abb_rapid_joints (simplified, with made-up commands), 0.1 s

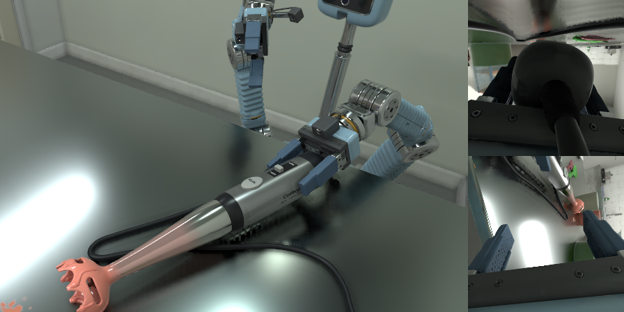R joints -41 8 9 55 -26 64 106, 470 -22 1158, 78 49 -39, 42 5 91, 94. L joints 1 17 33 55 -36 49 -6, 649 178 1087, 91 -22 -34, 30 93 20, 66. Torso joints 237. Camera 1139 360 1506, -68 -41 -61, -58 81 10
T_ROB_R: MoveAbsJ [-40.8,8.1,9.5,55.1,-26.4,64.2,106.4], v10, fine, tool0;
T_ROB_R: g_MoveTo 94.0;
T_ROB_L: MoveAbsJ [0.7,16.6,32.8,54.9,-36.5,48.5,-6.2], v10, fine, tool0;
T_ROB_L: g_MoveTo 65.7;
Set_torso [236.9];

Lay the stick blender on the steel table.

T_ROB_R: MoveAbsJ [-40.8,8.1,9.5,55.2,-26.3,64.2,106.4], v10, fine, tool0;
T_ROB_L: MoveAbsJ [0.5,17.9,32.5,52.2,-33.5,53.3,-1.8], v150, fine, tool0;
T_ROB_L: g_MoveTo 55.7;
